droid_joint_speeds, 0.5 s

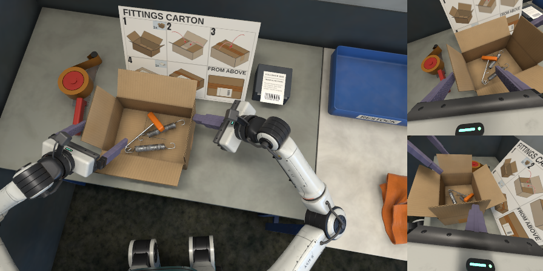R joints 65 49 -38 102 -88 76 -15, 551 -148 179, 40 65 -64, 86 -52 0, 0. L joints 73 42 -46 120 -114 92 37, 523 129 174, 59 -31 -74, -46 -89 0, 122. Torso joints 210. Base. Camera 268 -148 995, 27 -1 -96, -6 -100 0

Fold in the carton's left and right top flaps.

[-0.02, -0.26, -0.19, -0.02, -0.29, -0.16, 0.16, 1.00, 0.07, -0.36, -0.22, 0.03, -0.23, 0.10, 0.32, 0.05, 0.000, 0.000, 0.000, 0.000]
